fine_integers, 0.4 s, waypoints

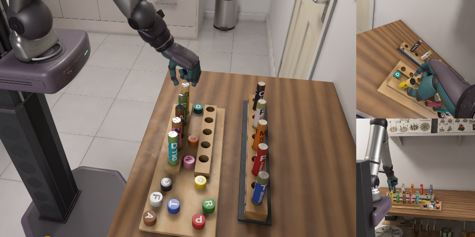R 493 23 153, 0 0 -100, 100 6 0, 24, tips 15 20 124, 15 73 126, 7 44 74, -10 41 66, -21 39 59. Base. Camera 613 -753 685, -14 74 -65, 98 18 -1
49330,2319,15271,21575,22833,-7,2362,1498,1984,12441,1508,7286,12566,666,4405,7362,-953,4072,6607,-2134,3902,5927,0,0,0

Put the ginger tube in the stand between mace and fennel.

49421,2290,12435,21572,22832,18,1381,1505,2602,12442,1514,6412,12570,666,4407,7373,-954,4072,6618,-2095,3908,5908,-18,19,2
